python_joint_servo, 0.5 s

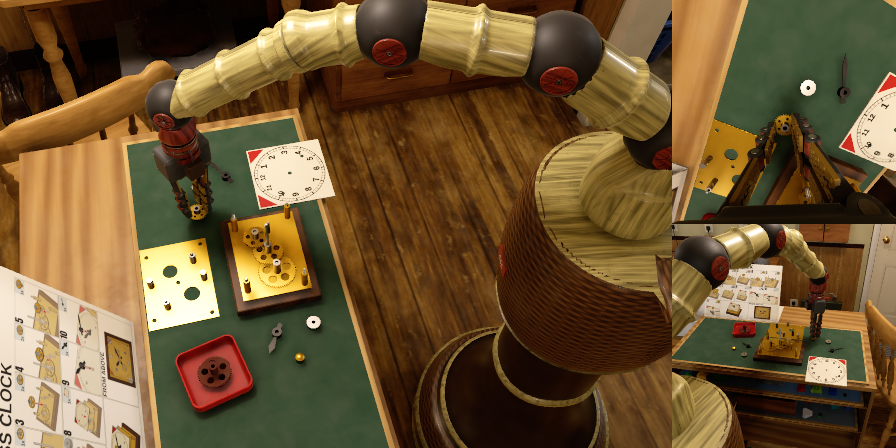R joints 9 59 17 50 0 53 -140, 801 -125 62, -1 1 -100, -76 -65 0, 25. Torso joints 385. Base. Camera 556 718 1220, -3 -57 -82, -100 1 3
arm.servo_j([0.164, 1.037, 0.302, 0.878, 0.007, 0.926, -2.446])
arm.gripper.move(0.025)
torso.move(0.385)
base.move(0.000, 0.000, 0.000)

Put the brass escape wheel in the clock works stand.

arm.servo_j([0.165, 1.038, 0.306, 0.880, 0.008, 0.916, -2.447])
arm.gripper.move(0.000)
